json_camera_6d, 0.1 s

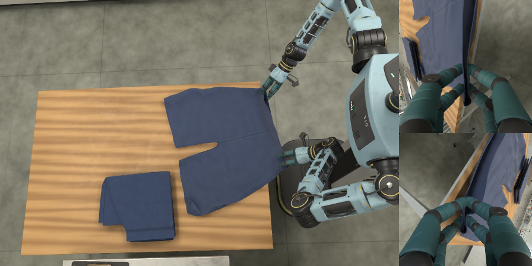R 295 -174 1677, -45 72 52, -50 28 -82, 0, tips 19 -3 130, 19 6 133, -19 6 133, -19 -7 133. L 347 114 1586, -69 25 68, 71 6 70, 0, tips 19 7 132, 19 -7 133, -19 -8 132, -19 5 133. Base. Camera 2420, -5 -30 -95
{"right": {"position": [0.295, -0.174, 1.677], "rotation": [0.737, 0.632, -0.239, -0.503, 0.278, -0.818], "gripper": 0.000, "thumb": [0.019, -0.003, 0.130], "index": [0.019, 0.006, 0.133], "middle": [-0.019, 0.006, 0.133], "ring": [-0.019, -0.007, 0.133]}, "left": {"position": [0.347, 0.114, 1.586], "rotation": [-0.132, -0.966, 0.221, 0.712, 0.063, 0.700], "gripper": 0.000, "thumb": [0.019, 0.007, 0.132], "index": [0.019, -0.007, 0.133], "middle": [-0.019, -0.008, 0.132], "ring": [-0.019, 0.005, 0.133]}, "base": [0.000, 0.000, 0.000]}

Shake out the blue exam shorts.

{"right": {"position": [0.299, -0.171, 1.687], "rotation": [0.737, 0.633, -0.238, -0.504, 0.279, -0.817], "gripper": 0.000, "thumb": [0.019, 0.024, 0.111], "index": [0.019, -0.038, 0.095], "middle": [-0.019, -0.038, 0.095], "ring": [-0.019, 0.038, 0.094]}, "left": {"position": [0.351, 0.116, 1.596], "rotation": [-0.131, -0.967, 0.220, 0.713, 0.062, 0.699], "gripper": 0.000, "thumb": [0.019, -0.024, 0.110], "index": [0.019, 0.037, 0.095], "middle": [-0.019, 0.034, 0.097], "ring": [-0.019, -0.038, 0.095]}, "base": [0.000, 0.000, 0.000]}
